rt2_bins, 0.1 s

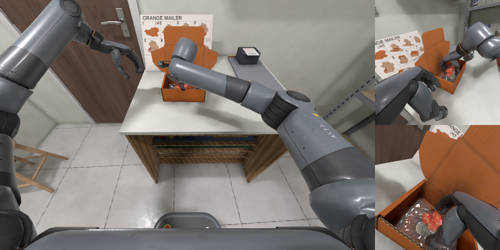R 700 22 854, 0 0 -100, 100 -2 0, 64, tips 17 6 124, 27 87 125, 6 87 125, -16 87 121. L 640 223 955, -30 -35 -89, -77 63 1, 48, tips 16 -14 123, 26 -79 125, 6 -79 125, -15 -79 121. Base. Head 0 50. Camera 127 0 1225, 64 0 -77, 0 -100 0

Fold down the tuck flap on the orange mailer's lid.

0 128 128 128 128 128 128 83 128 128 128 128 128 128 128 128 128 128 128 128 128 128 128 128 128 128 127 128 128 128 128 128 128 128 128 128 128 128 128 128 128 128 128 128
